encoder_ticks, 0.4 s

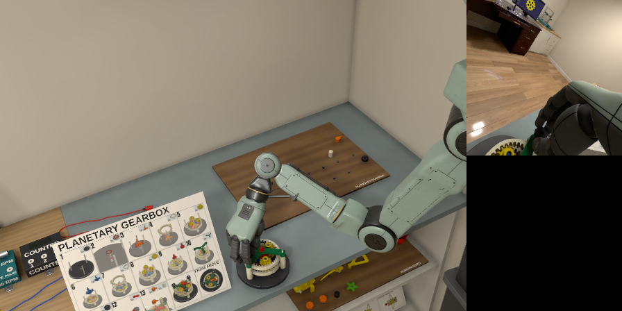R joints -47 18 100 44 -104 -66, 307 453 116, -6 9 -99, -62 78 11, 17, tips 19 37 149, 31 72 150, 8 73 150, -13 51 68. Torso joints 668. Base. Camera -620 694 1271, 75 -18 -64, -30 -95 -8
1519,2252,3182,2551,860,1301,17,19,37,149,31,72,150,8,73,150,-13,51,68,668,0,0,2048

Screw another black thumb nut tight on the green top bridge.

1519,2247,3172,2548,872,1291,2,20,45,147,30,68,149,8,70,149,-13,51,68,668,0,0,2048
